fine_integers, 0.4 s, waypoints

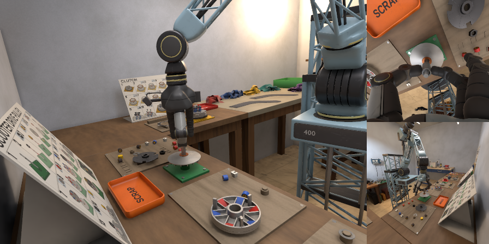R 540 -294 89, 0 0 -100, -66 -75 0, 17, tips 0 -24 157, 30 94 177, 0 16 160, -30 94 176. Base. Camera 950 187 321, -64 -73 -26, -73 67 -9
54030,-29404,8935,-29368,11105,19,1656,0,-2387,15727,3034,9431,17654,0,1599,15986,-3034,9412,17586,0,0,0

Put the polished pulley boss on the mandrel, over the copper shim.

54050,-29412,6388,-29311,11327,-77,249,0,-1929,15536,3034,9419,17662,0,850,15647,-3034,9418,17579,-28,0,7
